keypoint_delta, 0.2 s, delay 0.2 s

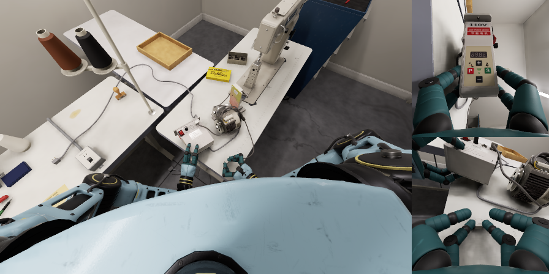R 102 680 194, -59 42 69, 66 -25 71, 24, tips 19 -20 109, 19 20 109, -19 11 132, -19 -17 134. L -60 648 244, 18 -6 98, 2 -100 -6, 49, tips 19 29 131, 19 -36 131, -19 -35 131, -19 29 131. Base. Head -12 65. Camera 715, 0 90 43, 100 0 0

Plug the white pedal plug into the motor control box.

R501460510493500490490518484t500500500i500500500m500489496r500509497 L500500500499510499500480500t500481494i500537489m499537489r500468486 B500500500
